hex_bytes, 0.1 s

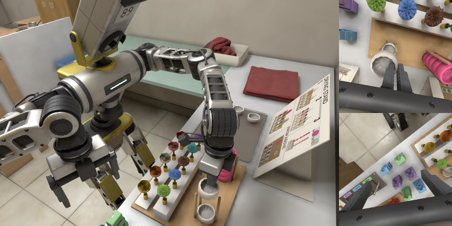R -199 442 313, 0 100 0, 80 0 60, 110. L 97 522 383, -3 100 1, 50 0 87, 8. Base. Camera 1489, -2 60 80, 100 4 0

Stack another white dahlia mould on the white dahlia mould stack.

8008008008008008000007FF8078A8800800800F49800800800
